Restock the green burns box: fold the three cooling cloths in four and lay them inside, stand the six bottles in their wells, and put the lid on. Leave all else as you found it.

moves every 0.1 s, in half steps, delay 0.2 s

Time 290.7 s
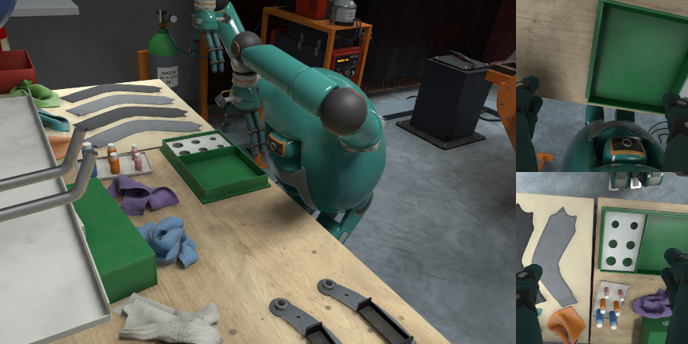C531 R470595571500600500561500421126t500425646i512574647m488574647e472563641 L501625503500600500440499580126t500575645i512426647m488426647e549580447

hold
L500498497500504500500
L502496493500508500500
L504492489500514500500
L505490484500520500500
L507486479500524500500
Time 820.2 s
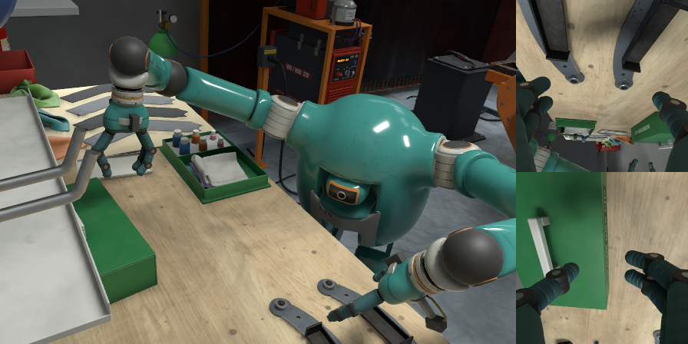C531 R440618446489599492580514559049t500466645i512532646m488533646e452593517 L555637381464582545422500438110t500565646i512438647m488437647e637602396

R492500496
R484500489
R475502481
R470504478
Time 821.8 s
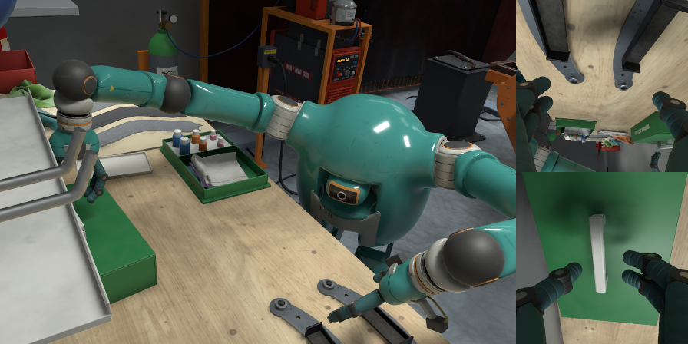C531 R418627430489599492580514558041t500471645i512530646m488529646e457596496 L555637381464582545422500438110t500565646i512438647m488437647e637602396

R500500500500500500500m500500501
Rm500501500
hold
R500500500t500500501m500500499
R500502500t500501500
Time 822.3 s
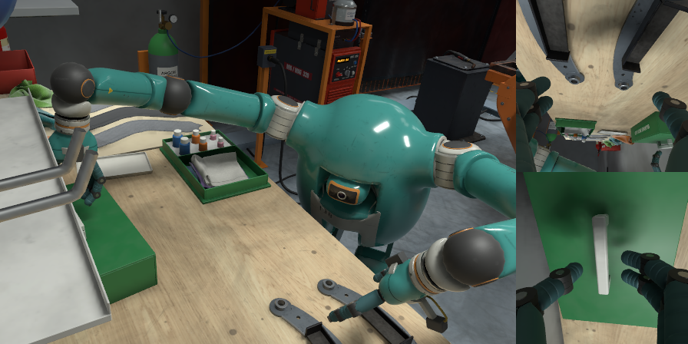C531 R418627429489599492580514558041t500470645i512528646m488529647e457596496 L555637381464582545422500438110t500565646i512438647m488437647e637602396

R500506500t500501500
R500510500t500504499i500498500m500497500
R499512498t500503500
R499514498t500503499i500499500m500499500
R499516498t500506498i500496499m500496499
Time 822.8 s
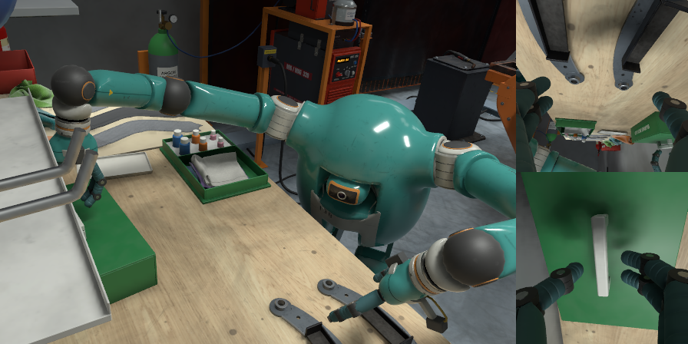C531 R418628429489599492580514558038t500472645i512528646m488528646e457597496 L555637381464582545422500438110t500565646i512438647m488437647e637602396

R500516500t500501500i500500501m500499500
R500516500t500503500i500498500m500497500
R499514498t500500502i500499501
R500514497t500501500m500499500
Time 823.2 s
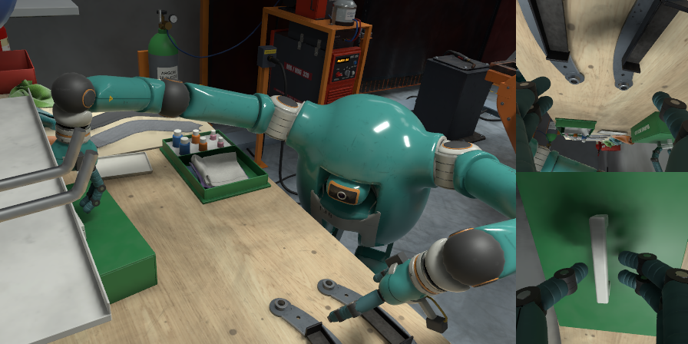C531 R418632429489599492580514558032t500476644i512526646m488525646e456598497 L555637381464582545422500438110t500564646i512438647m488437647e637602396

R502512499t500505499i500495499m500496499
R500508500t500501500i500499500m500500501
Rt500505499i500497499m500497500
Rt500498501i500499501m500500501
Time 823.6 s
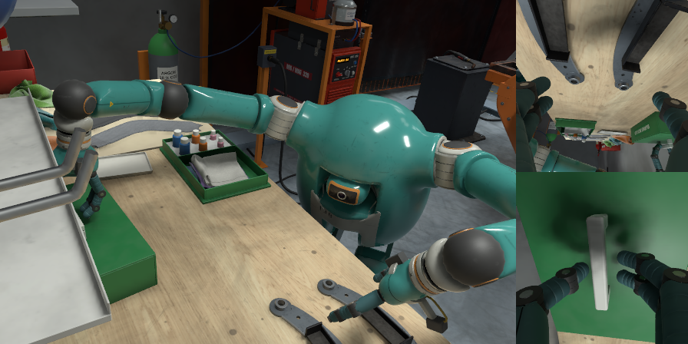C531 R418635429489599492580514558026t500479645i512523646m488522646e455600498 L555637381464582545422500438110t500565646i512438647m488437647e637602396

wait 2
Rt500502500i500496500m500496500
Rt500506498i500495498m500495498
Rt500503500i500497500m500497500
Rt500507498i500494498m500494498
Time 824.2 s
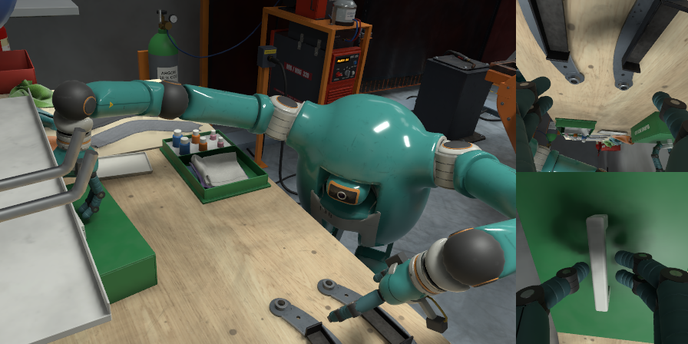C531 R418635429489599492580514558025t500479645i512520647m488521647e455600498 L555637381464582545422500438110t500565646i512438647m488437647e637602396

Rt500513495i500489497m500490497
Rt500522490i500483493m500483494
Rt500524487i500481491m500481492
Rt500521490i500484493m500485494
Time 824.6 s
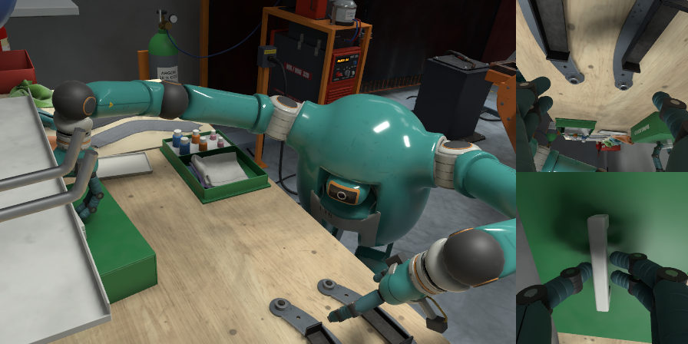C531 R418635429489599492580514558014t500484644i512515645m488515645e455600498 L555637381464582545422500438110t500565646i512438647m488437647e637602396

Rt500524488i500481492m500482493
Rt500525487i500480492m500481492
Ri500479491
Rt500525486
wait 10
Rt500513494i500489496m500490496
Rt500499500i500499500m500499500
Rt500499500i500501500m500501500
hold
hold
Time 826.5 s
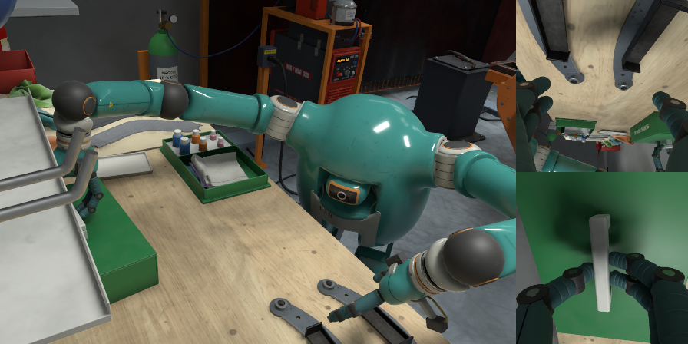C531 R418635429489599492580514558014t500483644i512515646m488515645e455600498 L555637381464582545422500438110t500565646i512438647m488437647e637602396

hold
R500502500
R500504503
R500504503t500502499
R500504500
Ri500499500
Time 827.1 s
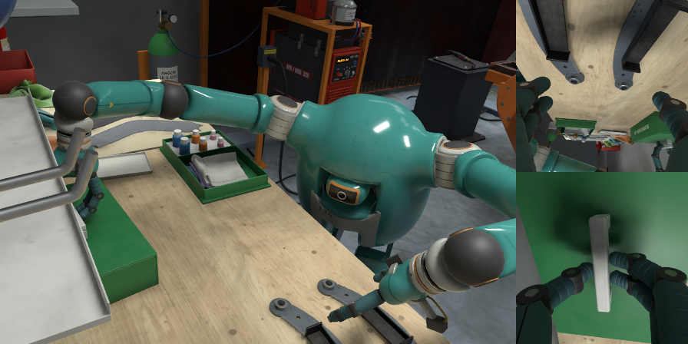C531 R418635429489599492580514558014t500483644i512515645m488515645e455600498 L555637381464582545422500438110t500565646i512438647m488437647e637602396

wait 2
Rt500507498i500495499m500495499
Rt500518492i500486495m500487495
Rt500527486i500479491m500480492
Rt500525487i500481491m500482492
Rt500526486i500480491m500481492
hold
Rm500481492
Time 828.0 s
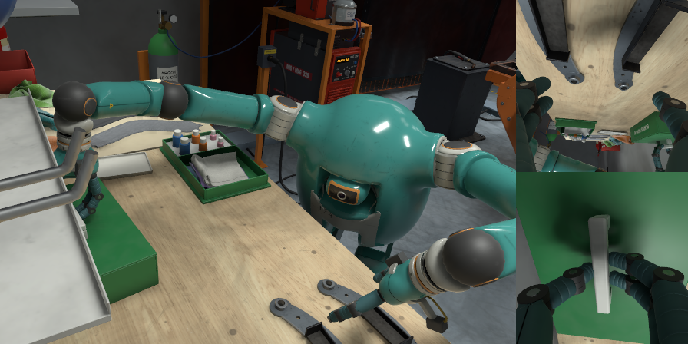C531 R418635429489599492580514558010t500486644i512513645m488513645e455600498 L555637381464582545422500438110t500565646i512438647m488437647e637602396

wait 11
R500498500
R500496500
R500492500
R501488502
R501486502
R501486502
R504486502i500479490m500479490
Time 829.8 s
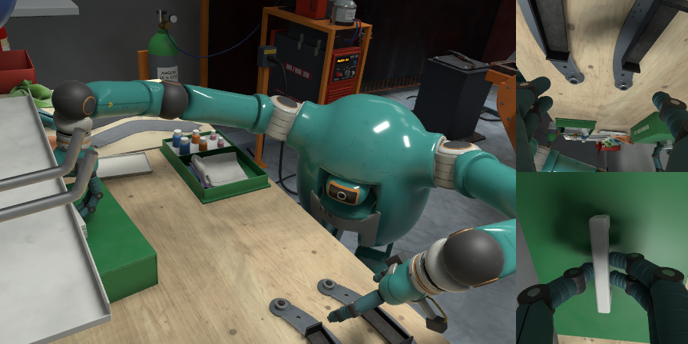C531 R418634429489599492580513558010t500486644i512513645m488513645e455600498 L555637381464582545422500438110t500565646i512438647m488437647e637602396

R504486502
R505488504
R508488507
R507488509
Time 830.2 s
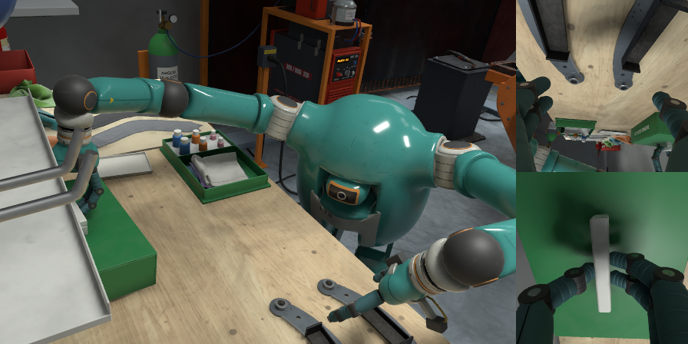C531 R418632429489599492580514558010t500487643i512514646m488514645e456599498 L555637381464582545422500438110t500565646i512438647m488437647e637602396

R507488509
R509492508
R509494508
R508494507
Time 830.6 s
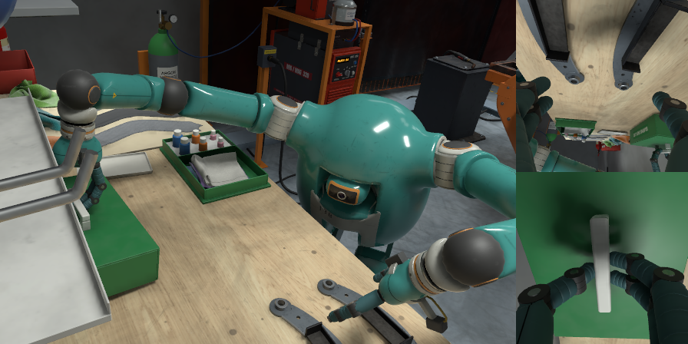C531 R420630431489599492580514558010t500487643i512514646m488514645e455598500 L555637381464582545422500438110t500565646i512438647m488437647e637602396

R506494505
R504496502
hold
hold
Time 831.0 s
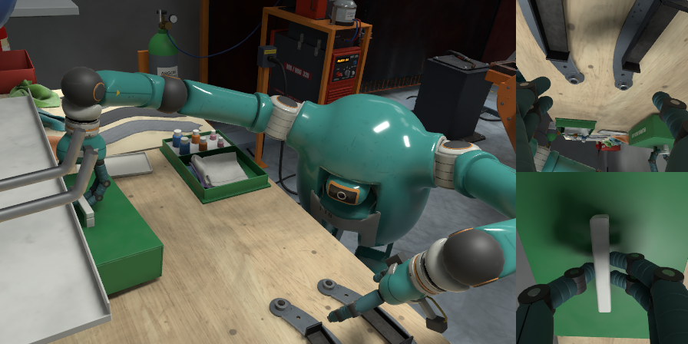C531 R421629433489599492580514558010t500487643i512514646m488514645e454598502 L555637381464582545422500438110t500565646i512438647m488437647e637602396

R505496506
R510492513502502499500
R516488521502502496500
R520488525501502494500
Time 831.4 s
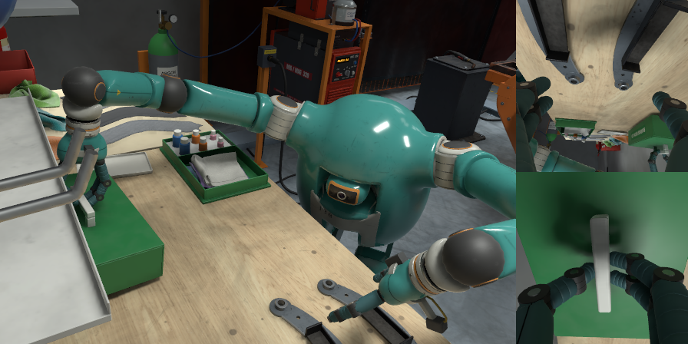C531 R422629433489599492580514558010t500487643i512514646m488514645e454598503 L555637381464582545422500438110t500565646i512438647m488437647e637602396

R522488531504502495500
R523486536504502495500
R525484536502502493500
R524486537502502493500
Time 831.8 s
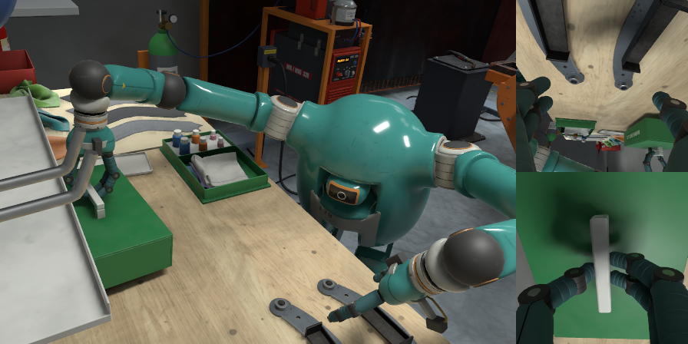C531 R426627439492600494582510557010t500487643i512514646m488514645e452597510 L555637381464582545422500438110t500564646i512438647m488437647e637602396

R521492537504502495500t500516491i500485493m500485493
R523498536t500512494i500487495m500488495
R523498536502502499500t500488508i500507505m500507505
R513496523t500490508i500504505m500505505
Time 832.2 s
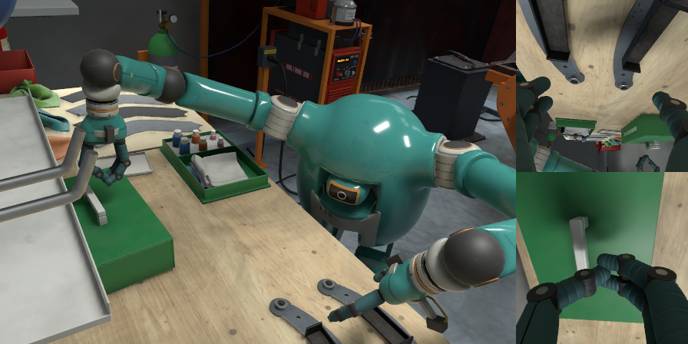C531 R431624447495600495583506556000t500500637i512503641m488503641e451597515 L555637381464582545422500438110t500564646i512438647m488437647e637602396

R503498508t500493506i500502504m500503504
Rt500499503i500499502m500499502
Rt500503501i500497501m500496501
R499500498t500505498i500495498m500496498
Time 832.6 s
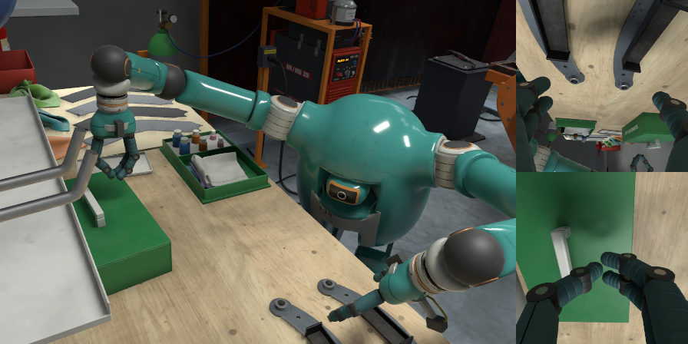C531 R433624452495600496583506555000t500491645i512507646m488508646e450597521 L555637381464582545422500438110t500564646i512438647m488437647e637602396

R496500495t500513494i500489495m500490495
R491500489t500509495i500492496m500493496
R489500486t500503498i500498498m500498499
R486502485t500490501i500510500m500510501
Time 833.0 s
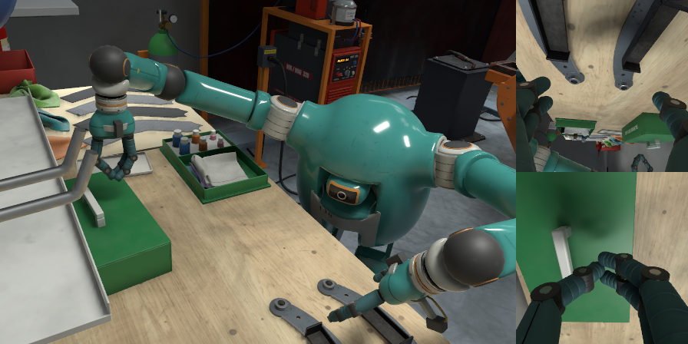C531 R433624451496600496583506555000t500496644i512503646m488503645e450597519 L555637381464582545422500438110t500565646i512438647m488437647e637602396

R485502484t500493502i500506501m500506502
R485502481t500488501i500512501m500511501
R487502483t500495501i500504501m500503501
R485504484t500490500i500510500m500510500
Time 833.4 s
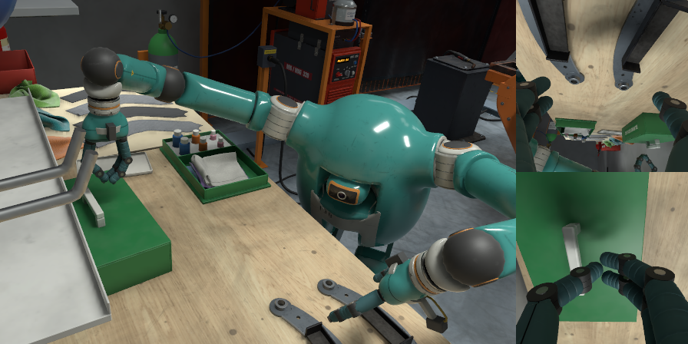C531 R430624448496600496583505555001t500490645i512508646m488509646e451597516 L555637381464582545422500438110t500564646i512438647m488437647e637602396

R485506484502500499500t500498500i500502500m500503500
R488508484503500498500t500492500i500510500m500510500
R488510484503500498500t500499500i500502500m500502500
R487512487503500498500t500493500i500508500m500508500
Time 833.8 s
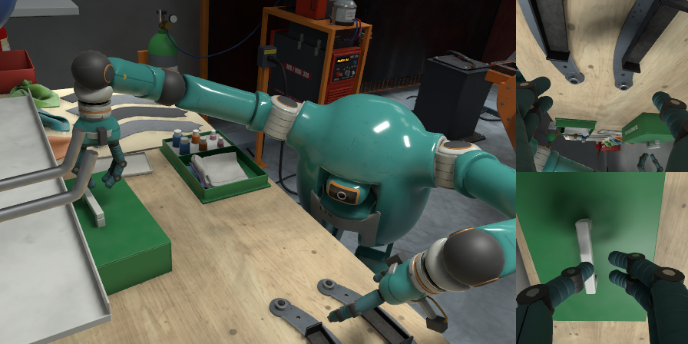C531 R427625444497600497583504555017t500482645i512516646m488516647e452597509 L555637381464582545422500438110t500564646i512438647m488437647e637602396

R489514489503500498500t500498500i500502500m500502500
R493512491t500494500i500506500m500506500
R494510492502500499500
hold
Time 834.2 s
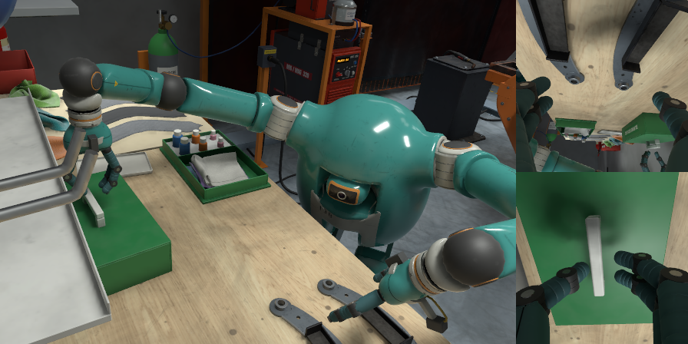C531 R425628441499600499583501555028t500477645i512522646m488522647e453598505 L555637381464582545422500438110t500565646i512438647m488437647e637602396

hold
hold
hold
R500502500
R499504498
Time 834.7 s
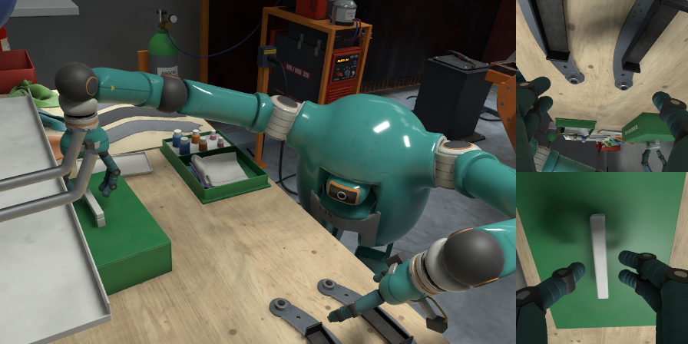C531 R424629440500600500583500555036t500473645i512526647m488526647e454598503 L555637381464582545422500438110t500565646i512438647m488437647e637602396

R500508500
R500510500
R500510500
R500510500
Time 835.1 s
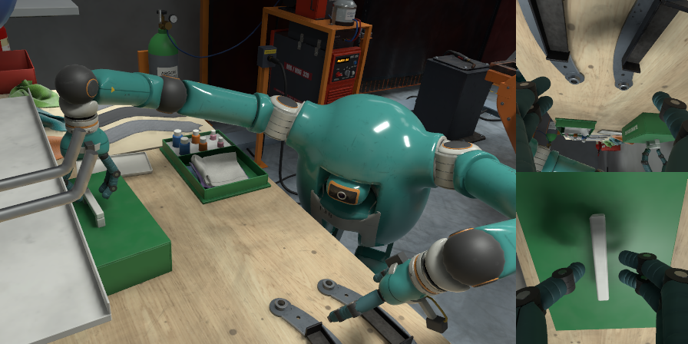C531 R424630440500600500583500555036t500473645i512526647m488526647e454599503 L555637381464582545422500438110t500565646i512438647m488437647e637602396

R500512500
R500512500
R500512500t500501500m500499500
R500510500
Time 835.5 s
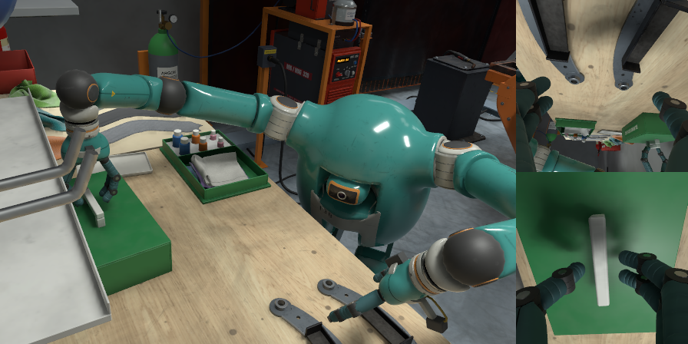C531 R424633440500600500583500555036t500473645i512526647m488526647e453600504 L555637381464582545422500438110t500565646i512438647m488437647e637602396

R500510500
R500512500
R500512500
R500512500
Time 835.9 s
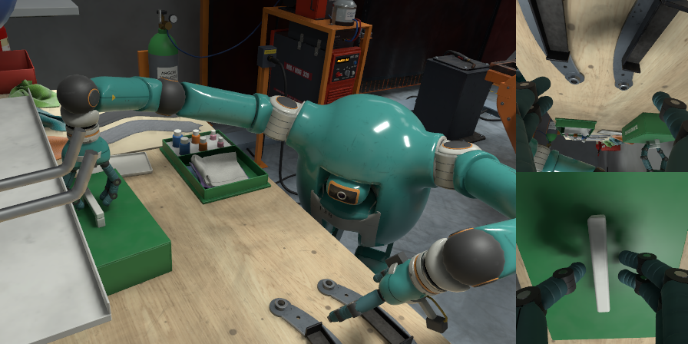C531 R424635440500600500583500555034t500474645i512526647m488525647e453601505 L555637381464582545422500438110t500565646i512438647m488437647e637602396

R500512500
R500510500i500499500
R500508500
R498508501
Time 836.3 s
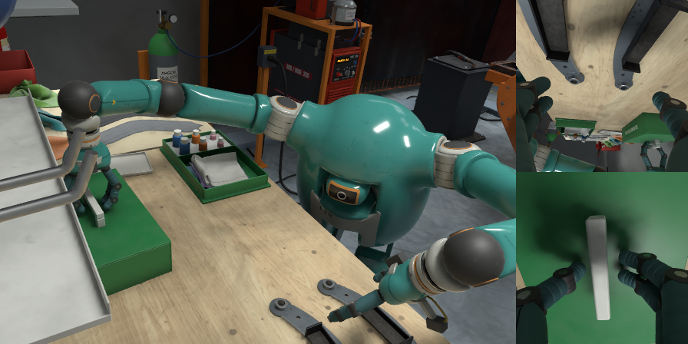C531 R424638440500600500583500555034t500474645i512526647m488525647e452602505 L555637381464582545422500438110t500565646i512438647m488437647e637602396

hold
R500502500
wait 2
Rt500501500m500499500
R500500500t500508498i500494499m500494499
Rt500516494i500488496m500487496
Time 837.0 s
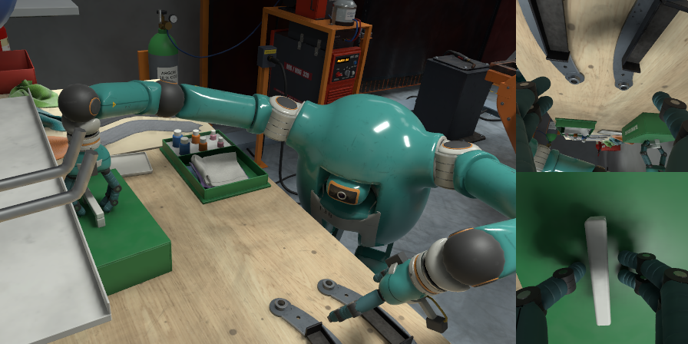C531 R424639440500600500583500555034t500474645i512525647m488525647e452603506 L555637381464582545422500438110t500565646i512438647m488437647e637602396

Rt500523491i500482494m500482494
Rt500517494i500486496
Rt500492504i500506503m500505503
Rt500495503i500503502m500503502
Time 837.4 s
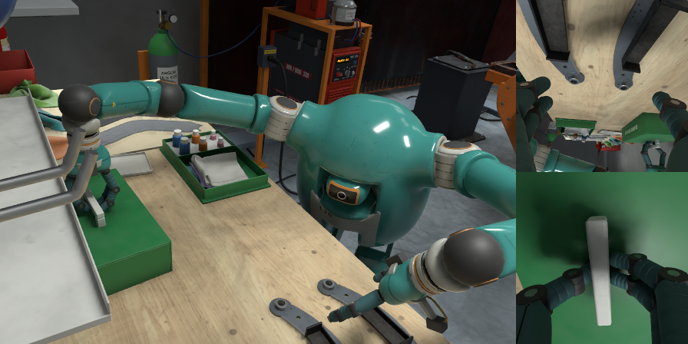C531 R424639440500600500583500555004t500490640i512512643m488511643e452603506 L555637381464582545422500438110t500565646i512438647m488437647e637602396

Rt500504498i500497499m500496499
Rt500515494i500488496m500487496
R500500500t500494503i500504502m500504502
Rt500493504i500505503m500505503
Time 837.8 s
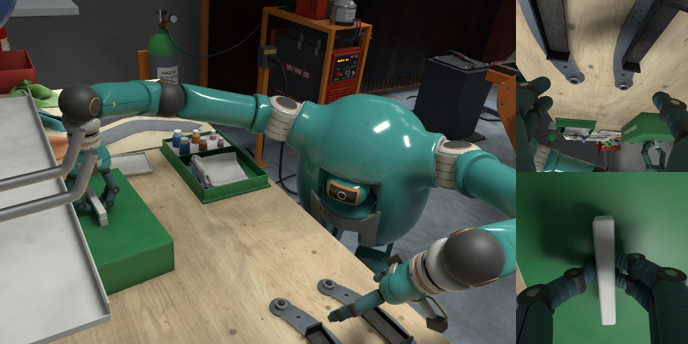C531 R424639440500600500583500555004t500490641i512512644m488511644e452603506 L555637381464582545422500438110t500565646i512438647m488437647e637602396

Rt500502500i500498500m500498500
Rt500517492i500486495m500486495
Rt500497502i500502501m500501501
Rt500496502i500502501m500501501
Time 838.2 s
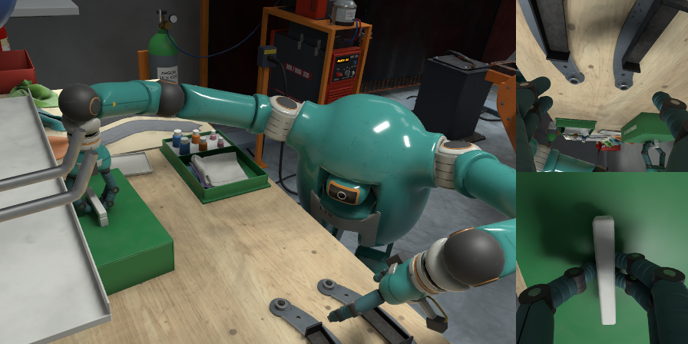C531 R424639440500600500583500555006t500489643i512512645m488512645e452602506 L555637381464582545422500438110t500565646i512438647m488437647e637602396

Rt500504498i500496498m500495498
Rt500519490i500484493m500484493
Rt500521489i500483493m500483492
Rt500517491
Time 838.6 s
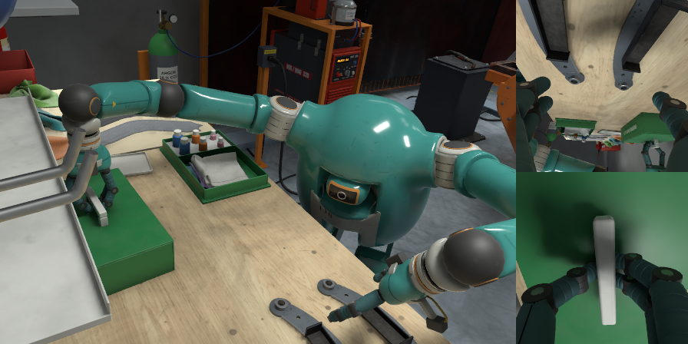C531 R424639440500600500583500555001t500492642i512510644m488509645e452602506 L555637381464582545422500438110t500564646i512438647m488437647e637602396

Rt500512494i500489496m500488495
Rt500512494
Ri500488495m500488495
Rt500514493m500487495
Ri500488494m500487494
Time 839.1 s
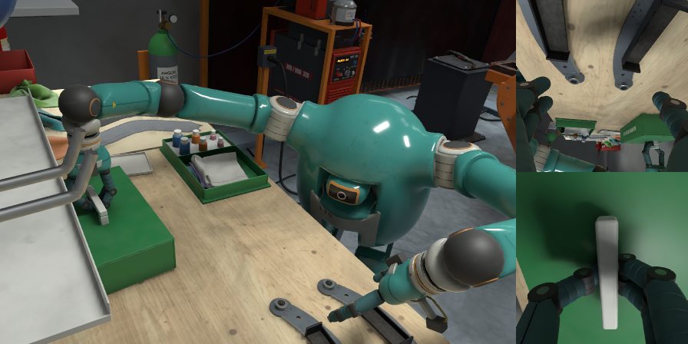C531 R424639440500600500583500555000t500498641i512504643m488504643e452603506 L555637381464582545422500438110t500564646i512438647m488437647e637602396

hold
Rt500515492i500487494m500487494
hold
hold
hold
Rt500515491i500486493m500486493
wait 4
R501496502
R501494502
hold
hold
hold
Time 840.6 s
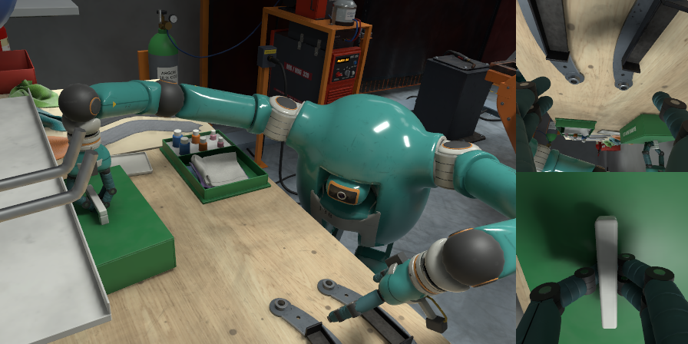C531 R424639440500600500583500555000t500498641i512504644m488504644e452602506 L555637381464582545422500438110t500565646i512438647m488437647e637602396

R500496500
R500494500
R503490500
R503488500
R501488502
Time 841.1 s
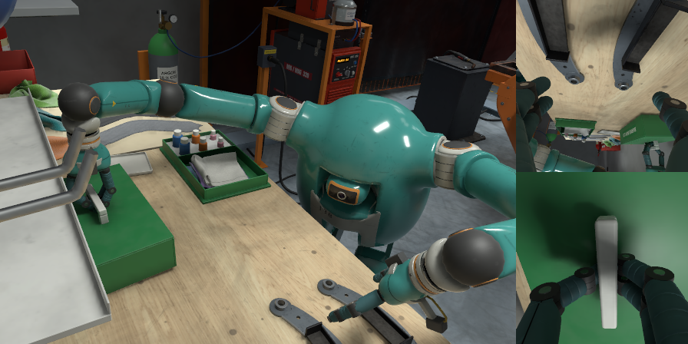C531 R424638440500600500583500555000t500498641i512504644m488504644e452602506 L555637381464582545422500438110t500565646i512438647m488437647e637602396

R501486502
R502486503i500487494
R502486503
R504488505
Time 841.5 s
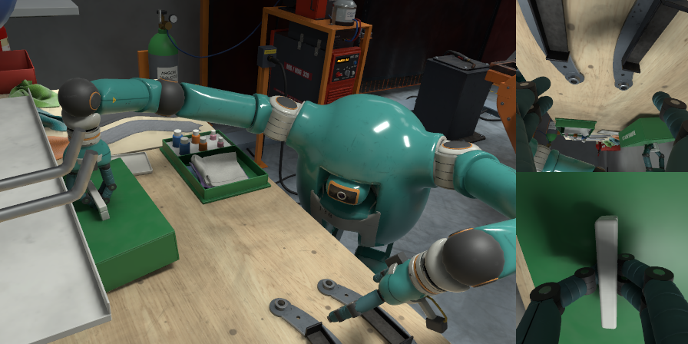C531 R424636440500600500583500555000t500498641i512504643m488503644e452601506 L555637381464582545422500438110t500565646i512438647m488437647e637602396

R505488506t500516491
R506490508m500486493
R506490508
R504492505i500486493
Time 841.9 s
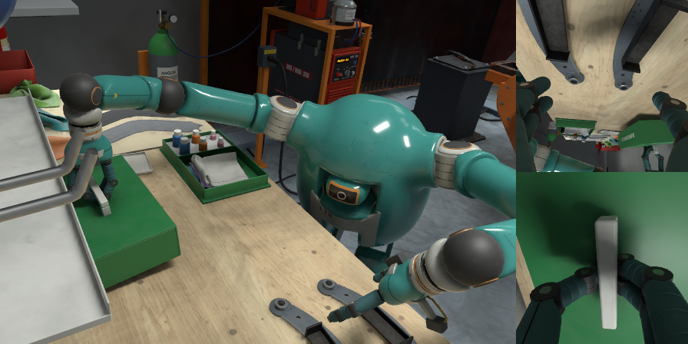C531 R425634442500600500583500555000t500498642i512504644m488504644e452600507 L555637381464582545422500438110t500565646i512438647m488437647e637602396

R502494503m500485493
hold
hold
R501498502i500485493
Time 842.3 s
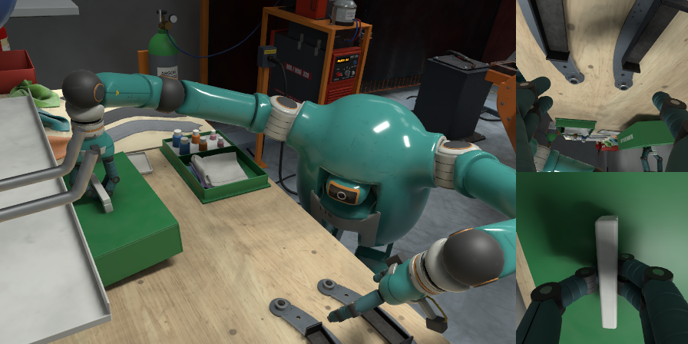C531 R426633442500600500583500555000t500498642i512504644m488504644e452600508 L555637381464582545422500438110t500565646i512438647m488437647e637602396

hold
Rm500485492
R504496505
R507494509498500501500t500517490
R511492517495500504500
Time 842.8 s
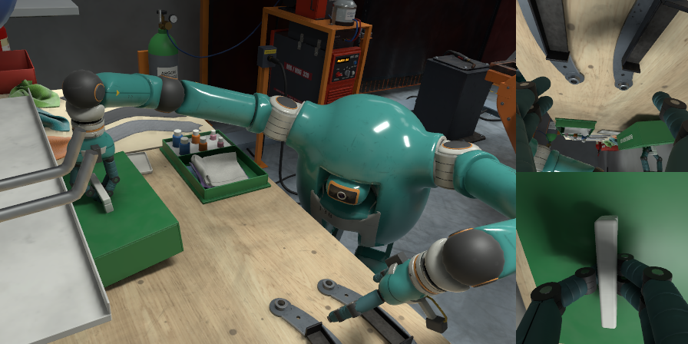C531 R426633443500600500583500555000t500498642i512503644m488503644e452600508 L555637381464582545422500438110t500565646i512438647m488437647e637602396

R514490522495500504500
R516490528495500504500i500485492m500484492
R518490529494502505500
R518490529494502505500t500516490
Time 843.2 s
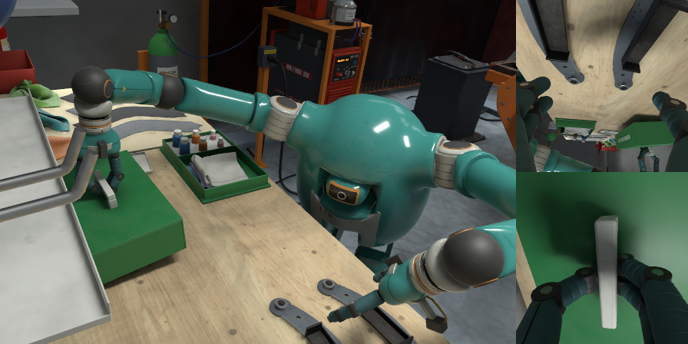C531 R428632446497600498583504555000t500498642i512503644m488503644e450600514 L555637381464582545422500438110t500565646i512438647m488437647e637602396

R518490529494502505500
R518492529495500504500
R518492529497500502500
R518492529
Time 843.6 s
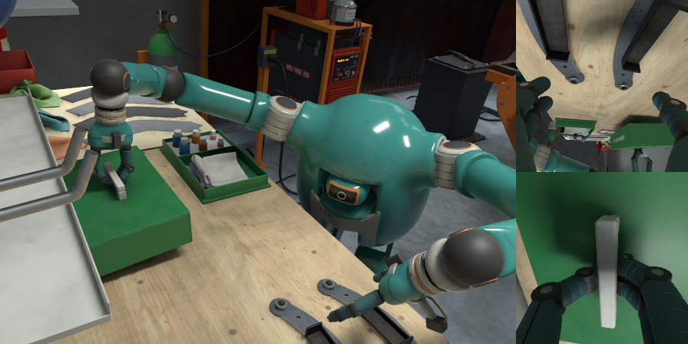C531 R431631452492599493584510554000t500498642i512503644m488503644e449599525 L555637381464582545422500438110t500565646i512438647m488437647e637602396

R518492529500502500500
R516492528
R515492529
R516494531
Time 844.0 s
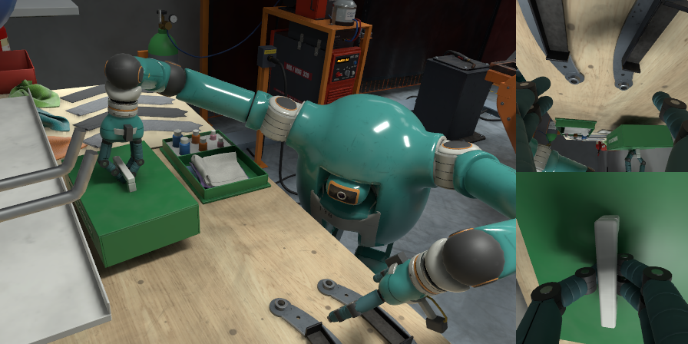C531 R435629459491599491584513553000t500498642i512503644m488503644e449599533 L555637381464582545422500438110t500565646i512438647m488437647e637602396

R518494529
R518492529
R518492529502502499500t500516491
R515494529
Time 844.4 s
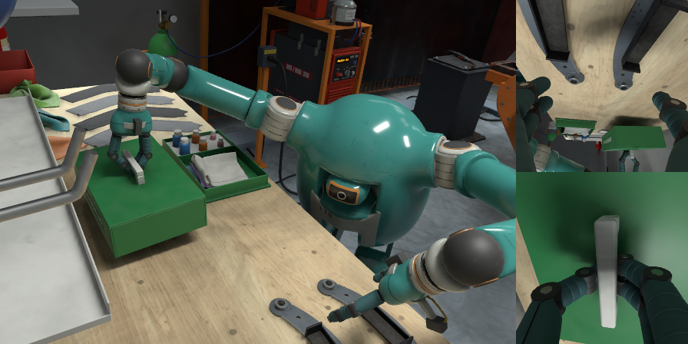C531 R438629465490599491584513553000t500498642i512503644m488503644e450598540 L555637381464582545422500438110t500565646i512438647m488437647e637602396

R515494529
R516496528i500485492
R514496525
R511496517t500517490
